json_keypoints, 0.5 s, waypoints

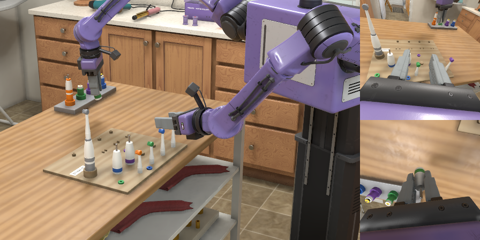R 376 -609 107, -12 -6 -99, 71 69 -13, 22. L 438 -134 162, 14 -96 -25, -99 -15 -1, 42. Base. Camera 1300 1019 742, -57 -73 -37, -79 62 0
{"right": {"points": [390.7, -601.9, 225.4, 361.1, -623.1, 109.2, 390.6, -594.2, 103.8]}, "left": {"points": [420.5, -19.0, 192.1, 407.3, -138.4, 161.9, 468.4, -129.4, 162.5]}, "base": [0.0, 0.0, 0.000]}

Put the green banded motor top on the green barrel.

{"right": {"points": [365.9, -718.7, 239.4, 336.4, -730.5, 122.5, 367.6, -741.7, 120.5]}, "left": {"points": [421.0, -18.9, 191.2, 407.8, -138.4, 161.3, 468.8, -129.3, 161.9]}, "base": [0.0, 0.0, 0.001]}
